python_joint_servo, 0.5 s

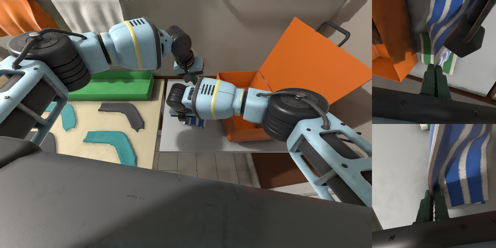R joints 105 -5 -103 70 67 -77 78, 536 70 796, 27 -8 -96, 4 -99 9, 5. L joints 117 18 -98 71 92 -59 -129, 655 44 927, 27 -30 -91, 7 95 -30, 2. Torso joints 414. Base. Head 9 57. Camera 178 11 1307, 53 9 -84, 16 -99 0
right.servo_j([1.838, -0.085, -1.803, 1.223, 1.173, -1.335, 1.368])
right.gripper.move(0.005)
left.servo_j([2.050, 0.321, -1.716, 1.234, 1.609, -1.032, -2.253])
left.gripper.move(0.002)
torso.move(0.414)
base.move(0.000, 0.000, 0.000)
head.move(0.162, 1.001)

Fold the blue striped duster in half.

right.servo_j([1.836, -0.085, -1.804, 1.221, 1.171, -1.334, 1.368])
right.gripper.move(0.000)
left.servo_j([2.050, 0.321, -1.715, 1.233, 1.609, -1.031, -2.254])
left.gripper.move(0.000)
head.move(0.161, 1.000)
